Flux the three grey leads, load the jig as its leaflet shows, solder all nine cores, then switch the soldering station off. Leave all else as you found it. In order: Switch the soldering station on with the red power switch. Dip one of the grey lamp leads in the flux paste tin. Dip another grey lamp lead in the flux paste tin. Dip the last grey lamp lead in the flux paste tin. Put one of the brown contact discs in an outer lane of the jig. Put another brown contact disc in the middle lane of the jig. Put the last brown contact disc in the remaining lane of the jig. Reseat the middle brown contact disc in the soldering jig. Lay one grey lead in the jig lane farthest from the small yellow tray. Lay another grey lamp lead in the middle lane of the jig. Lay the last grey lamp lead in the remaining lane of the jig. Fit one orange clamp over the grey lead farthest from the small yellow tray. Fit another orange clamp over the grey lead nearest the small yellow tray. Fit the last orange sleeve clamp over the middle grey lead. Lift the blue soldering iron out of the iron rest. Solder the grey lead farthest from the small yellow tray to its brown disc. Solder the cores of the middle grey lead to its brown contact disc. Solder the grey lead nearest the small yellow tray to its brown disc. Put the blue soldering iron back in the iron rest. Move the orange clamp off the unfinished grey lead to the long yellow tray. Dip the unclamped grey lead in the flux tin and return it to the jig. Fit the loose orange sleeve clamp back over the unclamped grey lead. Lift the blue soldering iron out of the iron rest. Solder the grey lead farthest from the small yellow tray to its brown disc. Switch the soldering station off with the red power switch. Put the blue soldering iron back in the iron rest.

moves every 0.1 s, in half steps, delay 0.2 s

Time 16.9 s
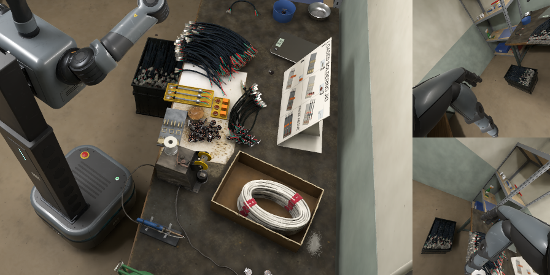C557 R447778630500600499562501579096t517487622i529606623m506607625r482607621e472746532 L316774647500600500438500422096t517513622i529394623m506393625r482393621e262788576

B500500445
B500500440
L502498499 B500500436
B500500431
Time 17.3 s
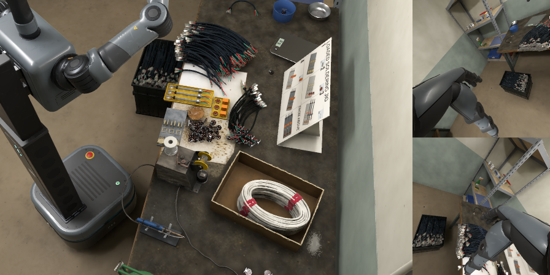C557 R464778617500600499572501570096t517487622i529606623m506607625r482607621e475746519 L335774653500600500428500431096t517513622i529394623m506393625r482393621e271788587

B500500427
R501500498 B500500423
L502500499 B500500421
B500500418
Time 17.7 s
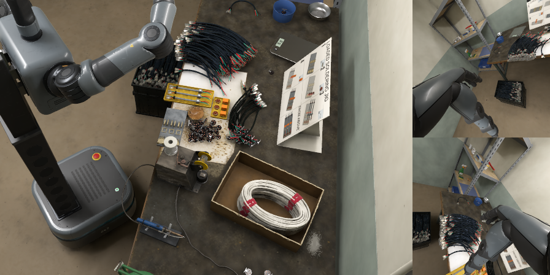C557 R487778590500600499586501551096t517487622i529606623m506607625r482607621e475746490 L371774655500600500414500450096t517513622i529394623m506393625r482393621e295788608

B500500416
B500500414
R499498498 B500500413
B500500413
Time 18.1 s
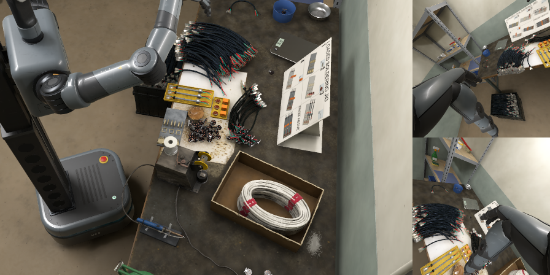C557 R505778557499600499596501528096t517487622i529606623m506607625r482607621e468746463 L408774648500600500404500472096t517513622i529394623m506393625r482393621e323788621

B500500412
B500500413
B500500413
B500500415
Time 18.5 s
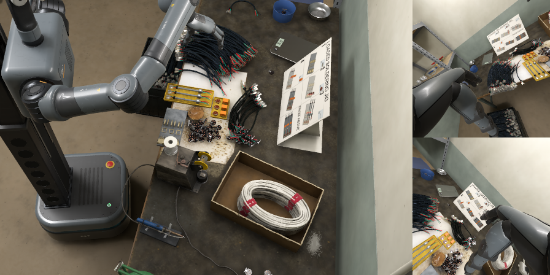C557 R513778524499600500600501506096t517487622i529606623m506607625r482607621e458746444 L440774634500600500400500495096t517513622i529394623m506393625r482393621e346788627

B500500416
B500500419
B500500422
B500500426
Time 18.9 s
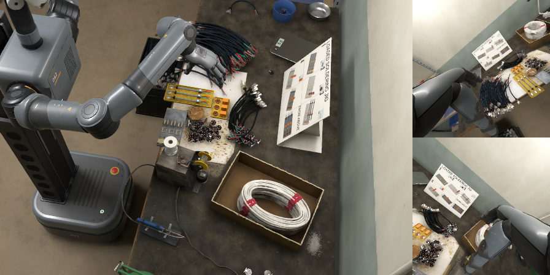C557 R514778486499600500598501481096t517487622i529606623m506607625r482607621e440746422 L470774611500600500402500520096t517513622i529394623m506393625r482393621e378788627

B500500429
L499500502 B500500433
B500500438
R499500502 B500500443
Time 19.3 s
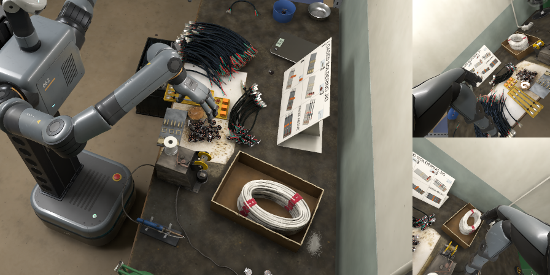C557 R505778450499600500591501458096t517487622i529606623m506607625r482607621e415746404 L493774582500600500410500543096t517513622i529394623m506393625r482393621e411788618

B500500448
L498500501 B500500453
B500500459
B500500465
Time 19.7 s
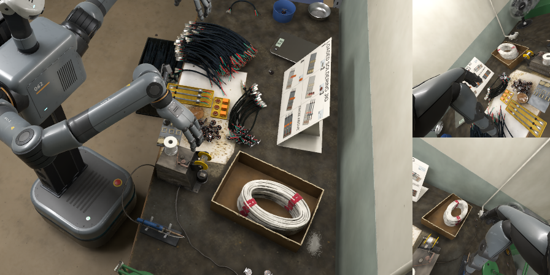C557 R494778428499600500583501444096t517487622i529606623m506607625r482607621e399746397 L503774561500600500418500557096t517513622i529394623m506393625r482393621e428788609

L499498502 B500500471
R501500502 B500500476
L499500502 B500500483
R501500502 L499500504 B500500489
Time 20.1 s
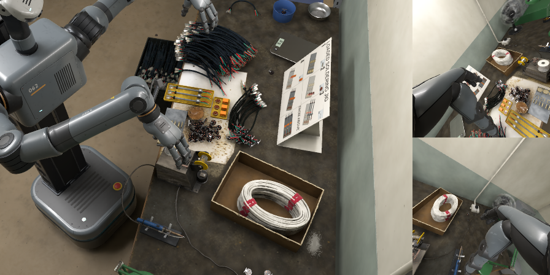C557 R488778418499600500578501437096t517487622i529606623m506607625r482607621e391746394 L507774549500600500423500563096t517513622i529394623m506393625r482393621e436788604

hold
L499500502
hold
hold
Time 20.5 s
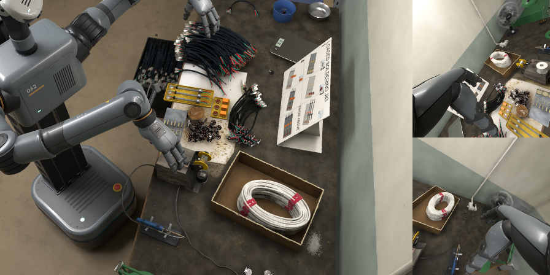C557 R485778414499600500576501435096t517487622i529606623m506607625r482607621e387746394 L509774545500600500424500566096t517513622i529394623m506393625r482393621e440788601

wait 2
Lm500507500r500502500
Lm500533495r502520501
Li500501500m500555474r504551488
Lm500551458r505562459
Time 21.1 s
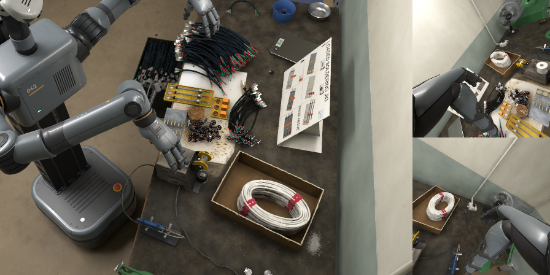C557 R486778415499600500576501435096t517487622i529606623m506607625r482607621e387746394 L509774545500600500424500565096t517513622i529394623m506398625r482395621e440788602

Lm500528461r503543450
hold
Lm500503492
Lm500500495r500500494
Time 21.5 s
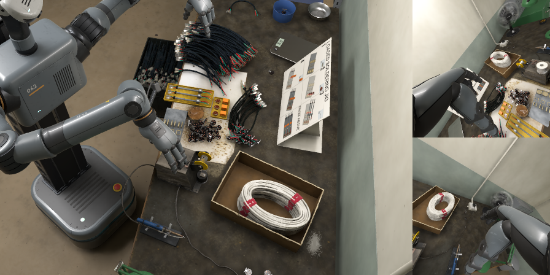C557 R486778415499600500576501435096t517487622i529606623m506607625r482607621e387746394 L509774546500600500424500565071t517513622i529395624m506455582r487460578e440788602

Lm500500496r500499496
Rt517509502i501507497m500503500r500501500 Lr500499496
Rt548538497i502518491m500516497r499508497 Lr500499498
Rt559568480i503530480m500531489r498520491
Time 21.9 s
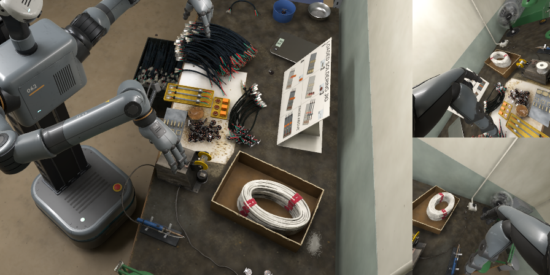C557 R486778415499600500576501435096t517488622i529606623m506607625r482607621e387746394 L509774546500600500424500565071t517513622i529395623m506456575r487460568e440788602

Rt538587460i503528478m500532486r497525486
Rt496581455m500528481r497526482
Rt478552470i501506494m500514489
Rt485519489i500503496m500506494r499506495
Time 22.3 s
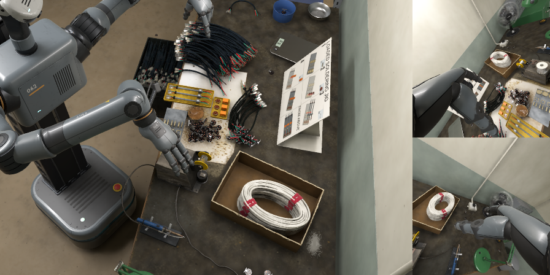C557 R486778415499600500576501435057t583566595i533637603m506641613r480630610e387746394 L509774546500600500424500565070t517513622i529395623m506456575r487460567e440788602

Rt493502502i500498502m500492506r500498501
Rt495492511i499489510m500452522r503471517
Rt487486516i498480515m500405503r507421511
Rt478482515i497477515m500404456r508403471
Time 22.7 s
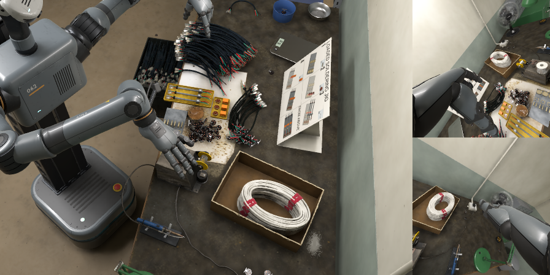C557 R486778415499600500576501435026t563598578i533638603m506644610r479638604e387746394 L509774546500600500424500565070t517513622i529395623m506456575r487460567e440788602

Rt479486509i498483509m500442440r505431445
Rt486491504i499493503r501475452
Rt494495502i500499499m500500486
Rt497498501i500502499m500501496r500500493
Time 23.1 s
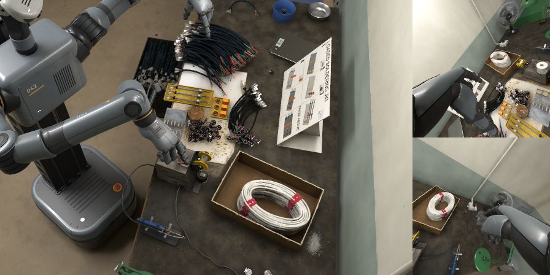C557 R486778415499600500576501435000t540581594i529609622m506540572r487536574e387746394 L509774546500600500424500565070t517513622i529395623m506456575r487460567e440788602

Rt498499500i500504498r500501495
Rt499500500i500504498m500500499 L503504505500498500500
Rt499500499r500501498 L510518516501496498500
Rt500500499 L518536531503492497500e485530500
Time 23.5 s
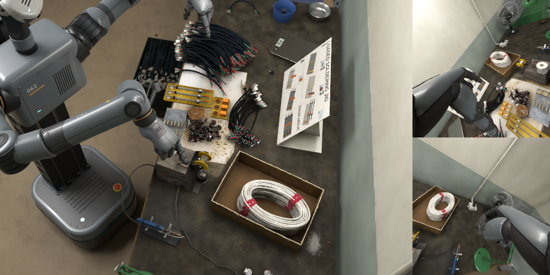C557 R486778415499600500576501435000t536577595i529606623m506541565r487537561e387746394 L509774546500600500424500565070t517513622i529395623m506456575r487460567e439788602

L524558545505486497500e480546496
L529578557506482495500e471560493
L526598564507482496500e462572488
L521614567511480497500e458580481
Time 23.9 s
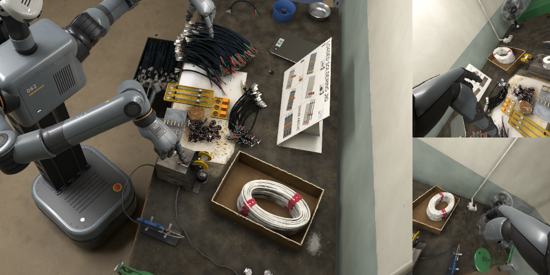C557 R485778415499600500576501435000t535577595i529606623m506540564r487537560e387746394 L512781552502600502420500561070t517513622i529395623m506456575r487460567e437794601

L515628561513478498500e452586471
L508640550511474499500e447592461
L503648532504466501500e444592450
L499652510497460503500e446588437
